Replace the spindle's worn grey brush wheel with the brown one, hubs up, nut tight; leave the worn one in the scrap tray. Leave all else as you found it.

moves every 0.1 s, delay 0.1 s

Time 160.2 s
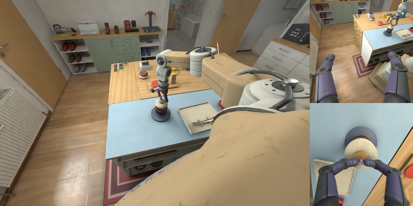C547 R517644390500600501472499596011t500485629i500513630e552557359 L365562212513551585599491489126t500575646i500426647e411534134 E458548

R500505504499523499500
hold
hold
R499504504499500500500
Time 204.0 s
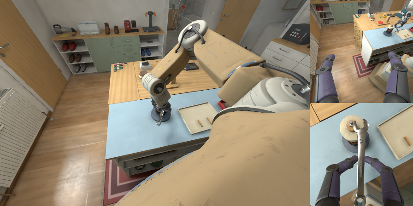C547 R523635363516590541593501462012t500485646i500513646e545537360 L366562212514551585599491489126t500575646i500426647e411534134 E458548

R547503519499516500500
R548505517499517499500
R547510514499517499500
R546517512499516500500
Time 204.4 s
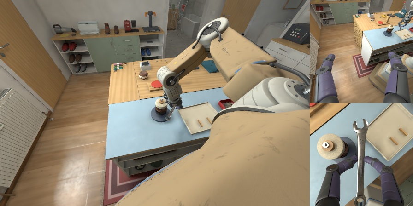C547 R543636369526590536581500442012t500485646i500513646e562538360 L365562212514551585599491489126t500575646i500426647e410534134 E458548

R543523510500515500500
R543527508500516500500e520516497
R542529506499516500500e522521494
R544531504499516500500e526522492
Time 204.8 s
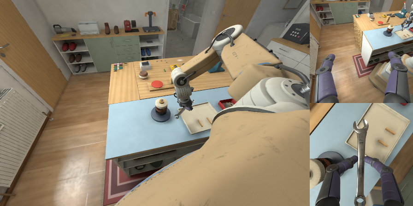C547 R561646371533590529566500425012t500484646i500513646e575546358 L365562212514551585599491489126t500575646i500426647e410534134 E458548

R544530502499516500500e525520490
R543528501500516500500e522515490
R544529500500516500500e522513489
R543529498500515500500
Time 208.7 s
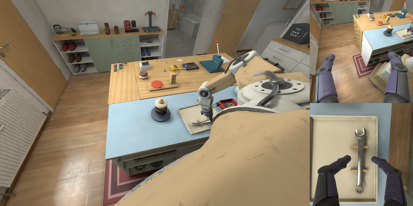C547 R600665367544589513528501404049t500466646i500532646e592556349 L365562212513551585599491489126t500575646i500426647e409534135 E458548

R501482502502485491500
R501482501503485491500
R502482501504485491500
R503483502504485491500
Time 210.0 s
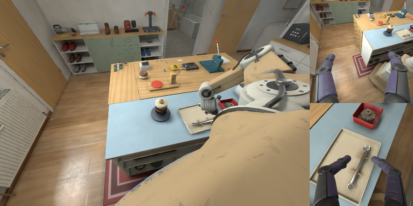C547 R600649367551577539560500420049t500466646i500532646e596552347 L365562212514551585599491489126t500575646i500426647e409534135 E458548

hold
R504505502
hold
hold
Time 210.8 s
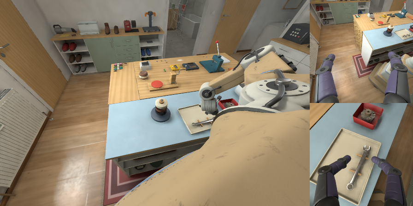C547 R600649367551577539561500420049t500466646i500532646e597552347 L365562212514551585599491489126t500575646i500426647e409534135 E458548

hold
hold
hold
hold
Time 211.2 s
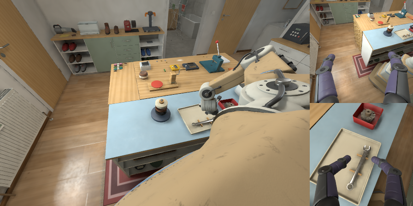C547 R600649367551577539561500420049t500466646i500532646e597552347 L365562212514551585599491489126t500575646i500426647e409534135 E458548

done
